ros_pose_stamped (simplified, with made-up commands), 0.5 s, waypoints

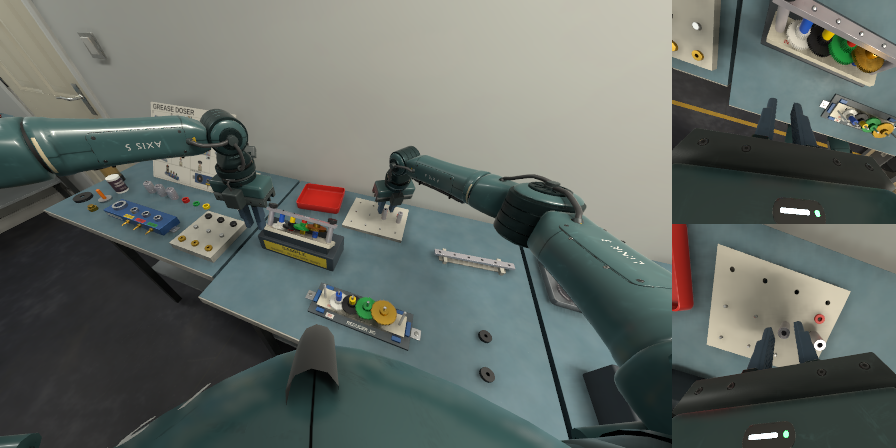R 665 -212 58, 24 2 -97, 10 -100 0, 28. L 497 154 182, 0 0 -100, -30 -95 0, 21. Base. Camera 111 -6 542, 71 -5 -70, -7 -100 0
right_pose: {position: {x: 0.6650, y: -0.2118, z: 0.0581}, orientation: {x: -0.991, y: -0.048, z: -0.122, w: 0.006}}
right_gripper: {position: 0.0281}
left_pose: {position: {x: 0.4966, y: 0.1538, z: 0.1820}, orientation: {x: -0.988, y: 0.153, z: 0.001, w: 0.001}}
left_gripper: {position: 0.0209}
base: {forward: 0.0000, left: 0.0000, turn_left: 0.000}

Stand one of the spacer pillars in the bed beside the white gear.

right_pose: {position: {x: 0.6644, y: -0.2120, z: 0.0575}, orientation: {x: -0.991, y: -0.050, z: -0.122, w: 0.006}}
right_gripper: {position: 0.0019}
left_pose: {position: {x: 0.4963, y: 0.1536, z: 0.1819}, orientation: {x: -0.988, y: 0.153, z: 0.001, w: 0.001}}
base: {forward: 0.0000, left: 0.0002, turn_left: 0.000}
